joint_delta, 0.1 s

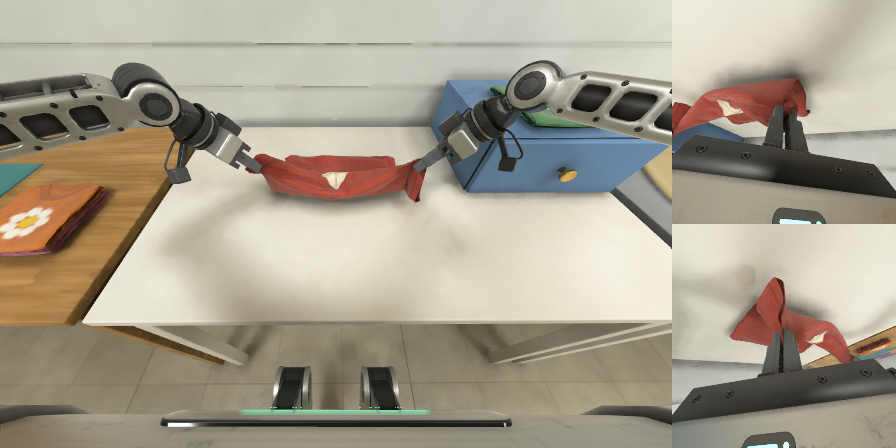R joints 92 55 -97 92 109 -55 -24, 527 -188 908, 24 51 -83, -83 54 10, 2. L joints 92 56 -96 105 83 -55 13, 524 184 910, 41 -33 -85, 63 78 0, 5. Torso joints 349. Base. Head 0 52. Camera 116 0 1215, 62 0 -78, 0 -100 0

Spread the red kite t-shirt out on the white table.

R502521464553475521509498 L494517474541479502519499 B500500500
